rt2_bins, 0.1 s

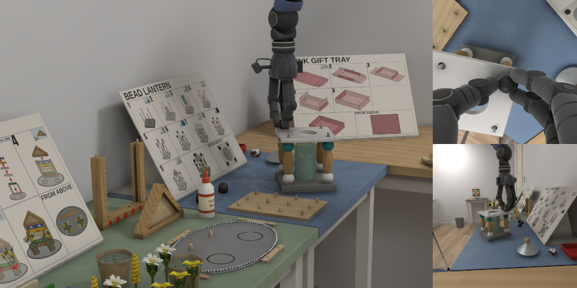R 570 -661 168, -1 1 -100, 20 -98 -1, 14, tips 0 -19 176, 15 17 178, -15 17 177. Base. Camera 729 1198 538, 1 -97 -23, -100 -1 -2

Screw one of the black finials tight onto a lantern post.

0 129 128 128 128 127 91 255 128 128 128 128 128 128 128 127 128 128 128 128
